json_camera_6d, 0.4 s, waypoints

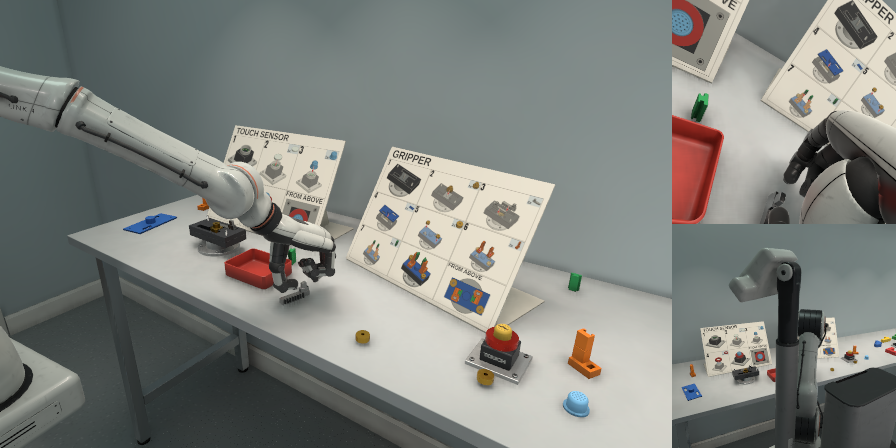R -65 133 1006, 5 91 40, 83 -26 49, 17, tips 24 40 155, 24 94 157, 9 61 105, -14 57 94, -30 55 85. Base. Camera 521, -1 -93 -37
{"arm": {"position": [-0.065, 0.133, 1.006], "rotation": [-0.552, -0.308, 0.775, 0.832, -0.264, 0.487], "gripper": 0.017, "thumb": [0.024, 0.040, 0.155], "index": [0.024, 0.094, 0.157], "middle": [0.009, 0.061, 0.105], "ring": [-0.014, 0.057, 0.094], "little": [-0.030, 0.055, 0.085]}, "base": [0.000, 0.000, 0.000]}

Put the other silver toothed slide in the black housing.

{"arm": {"position": [-0.065, 0.141, 1.008], "rotation": [-0.552, -0.306, 0.776, 0.832, -0.267, 0.486], "gripper": 0.016, "thumb": [0.024, 0.040, 0.155], "index": [0.024, 0.094, 0.157], "middle": [0.009, 0.061, 0.106], "ring": [-0.014, 0.058, 0.093], "little": [-0.030, 0.055, 0.085]}, "base": [0.000, 0.000, 0.000]}
